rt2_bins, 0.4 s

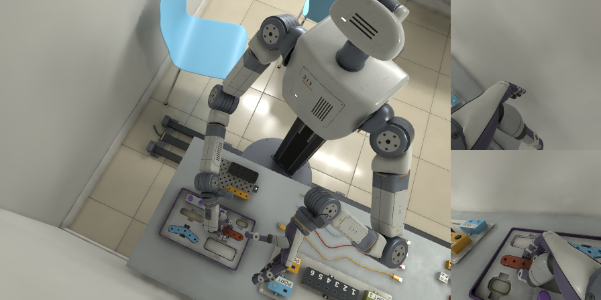R 519 103 29, -27 61 -74, 91 41 0, 15, tips 15 25 124, 15 67 125, 6 44 67, -10 42 59, -22 41 53. L 568 214 441, 83 -53 -19, -45 -82 35, 96, tips 15 12 123, 21 -106 124, 4 -106 125, -13 -107 122, -28 -104 102. Base. Camera 695 161 1312, -28 -23 -93, -76 65 7

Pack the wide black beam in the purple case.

0 128 127 131 128 128 128 216 128 128 128 128 128 128 128 126 131 128 127 131 128 128 131 128 128 128 128 128 128 0 128 128 128 128 128 128 128 128 128 128 128 128 128 128 128 128 128 128
